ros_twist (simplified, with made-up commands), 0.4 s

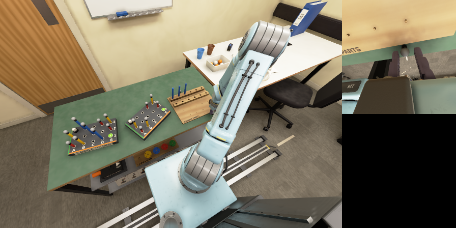R 332 -302 30, 1 0 -100, 1 -100 0, 30. Camera 6 153 698, 52 -25 -81, -43 -90 0

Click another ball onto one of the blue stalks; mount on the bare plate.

twist: {linear: {x: 0.001, y: -0.004, z: -0.018}, angular: {x: 0.00, y: 0.00, z: 0.00}}
gripper: {position: 0.030}
